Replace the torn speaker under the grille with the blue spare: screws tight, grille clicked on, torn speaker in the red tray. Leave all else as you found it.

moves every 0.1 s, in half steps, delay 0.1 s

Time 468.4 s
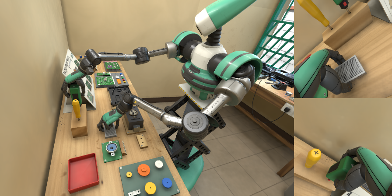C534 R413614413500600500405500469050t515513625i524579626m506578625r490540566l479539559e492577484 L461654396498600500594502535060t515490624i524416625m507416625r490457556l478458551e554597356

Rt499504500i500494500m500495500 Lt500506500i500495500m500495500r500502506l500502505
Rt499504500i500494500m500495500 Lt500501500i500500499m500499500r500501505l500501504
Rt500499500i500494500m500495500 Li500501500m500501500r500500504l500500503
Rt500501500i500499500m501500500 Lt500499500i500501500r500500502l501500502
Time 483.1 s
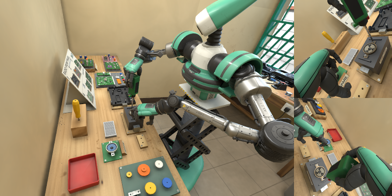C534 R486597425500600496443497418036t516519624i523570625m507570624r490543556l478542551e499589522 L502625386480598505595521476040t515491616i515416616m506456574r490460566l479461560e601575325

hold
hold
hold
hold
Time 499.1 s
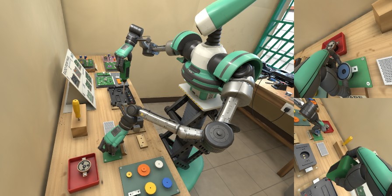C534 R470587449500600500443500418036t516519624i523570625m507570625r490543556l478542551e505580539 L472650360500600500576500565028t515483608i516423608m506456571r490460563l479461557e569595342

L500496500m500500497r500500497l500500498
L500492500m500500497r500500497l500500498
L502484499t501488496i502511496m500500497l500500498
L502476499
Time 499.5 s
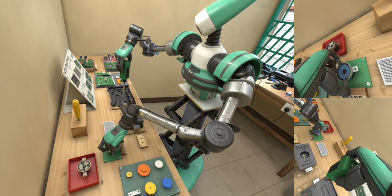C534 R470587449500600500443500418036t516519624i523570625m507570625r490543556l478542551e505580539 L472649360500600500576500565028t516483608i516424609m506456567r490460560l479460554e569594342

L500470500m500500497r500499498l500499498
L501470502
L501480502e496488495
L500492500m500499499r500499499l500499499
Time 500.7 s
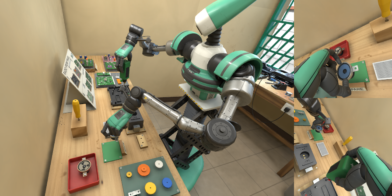C534 R470587449500600500443500418036t516519624i523570625m507570625r490543556l478542551e505580539 L475630369500600500576500565028t516483608i516423609m506455563r490457556l478458551e567590340

L532486593497504497500
L534494594497504497500
L535498596498504496500
L532498595499504498500
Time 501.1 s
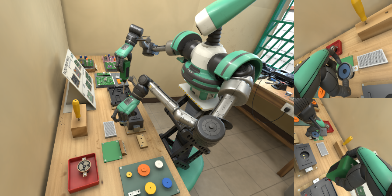C534 R470587449500600500443500418036t516519624i523570625m507570625r490543556l478542551e505580539 L482628389501600498578501563028t516483608i516423609m506455563r490457556l478458551e562591345

L532498595497504499500
L533500590497504499500e464510545
L527504577499504498500
L520508559499504498500
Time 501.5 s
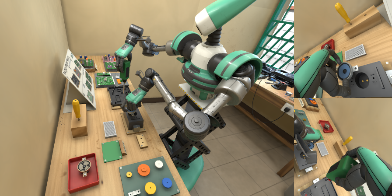C534 R470587449500600500443500418036t516519624i523570625m507570625r490543556l478542551e505580539 L489628409502600496580501561028t516483608i516423609m506455563r490457556l478458551e554595354

L512518534
L505522513
L503516501
hold
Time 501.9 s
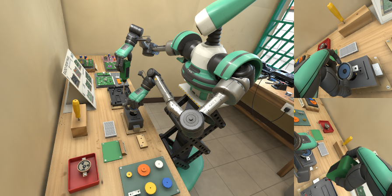C534 R470587449500600500443500418036t516519624i523570625m507570625r490543556l478542551e505580539 L491632415503600496580500560028t516483608i516423609m506455563r490457556l478458551e552597360

hold
hold
L500508500
L500518500
L502522499
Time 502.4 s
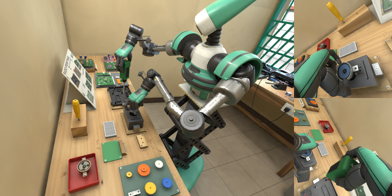C534 R470587449500600500443500418036t516519624i523570625m507570625r490543556l478542551e505580539 L491633415503600496580500560028t516483608i516423609m506455563r490457556l478458551e553598360

L502520499
L500516500
L500512500
L500510500
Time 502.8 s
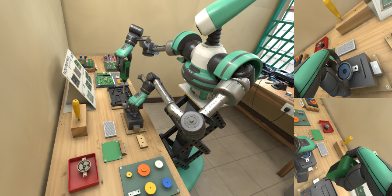C534 R470587449500600500443500418036t516519624i523570625m507570625r490543556l478542551e505580539 L491638415503600496580500560028t516483608i516423609m506455563r490457556l478458551e554600360

L500508500
hold
hold
L502500499t500491498i501509497
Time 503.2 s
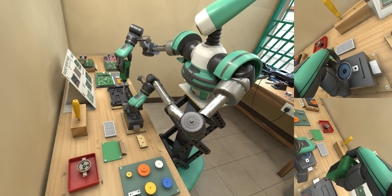C534 R470587449500600500443500418036t516519624i523570625m507570625r490543556l478542551e505580539 L491640415503600496580500560028t516483608i516423608m506455563r490457556l478458551e554600360

Lt500497499i500503499
Lt500501500i500500501
L501498502t500501500i500498502
Lt500502501i500497504
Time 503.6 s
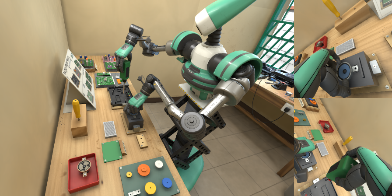C534 R470587449500600500443500418036t516519624i523570625m507570625r490543556l478542551e505580539 L491640415503600496580500560029t516483608i516423608m506455563r490457556l478458551e555600360

Lt500503502i500497505
Lt499506506i499494509m500500502r500501501l500501501
Lt499506508m500501506r500501502
Li499495504r500502506l501502505
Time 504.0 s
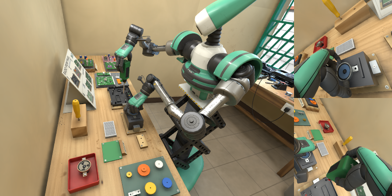C534 R470587449500600500443500418036t516519624i523570625m507570625r490543556l478542551e505580539 L491640415503600496580500560035t516487610i516419615m506455563r490457556l478459551e554600360

Li500494502m500500506r500501504l501501504
Lt500501501i500493501m500500506
Rm498482493 Li500492501r500500502l501501503
Li500492501m500500503
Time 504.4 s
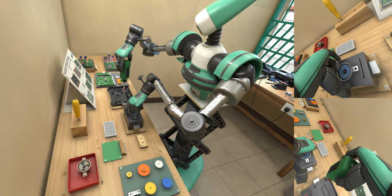C534 R471587449500600500443500418036t516519624i523570625m507570625r490543556l478542551e505580539 L491639416502600496580501559039t515491617i515418619m506456571r490459561l478460555e554600360

L501504497i500492501r500500502
L501500497r500500502l500500502
L498492496r500500502
L499484498r500500502
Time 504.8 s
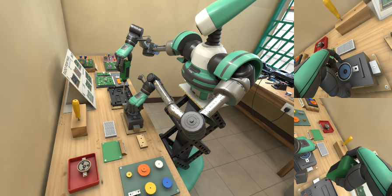C534 R471587449500600500443500418036t516519624i523570625m505570625r490543556l478542551e505580539 L491639415502600496580501559043t515492617i515411619m506456574r490459563l479461558e554600360

L500474500503504501500i500503499
L499470503505512502500i500505498e498484484
L499472503505514502500
L498476501505514502500
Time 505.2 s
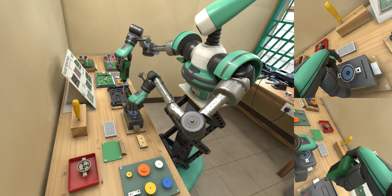C534 R470587449500600500443500418036t516519624i523570625m505570625r490543556l478542551e505580539 L491634415501600498583500556042t515492617i515412618m506456574r490459565l479461559e554598358

L498484501i500501500
hold
hold
hold
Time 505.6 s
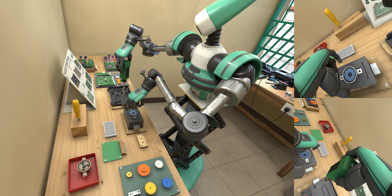C534 R470587449500600500443500418036t516519624i523570625m505570625r490543556l478542551e505580539 L490630416500600500586500551041t515492617i515415618m506456574r490459565l479461559e554597356

Rt502537488 L492500481t500495492i500506491
L483500459500502500500t501489490i501511490
L474500437t501489491i501511492
L467500420501504502500t502490496i502510497
L464500411501506502500t501491499i501510500
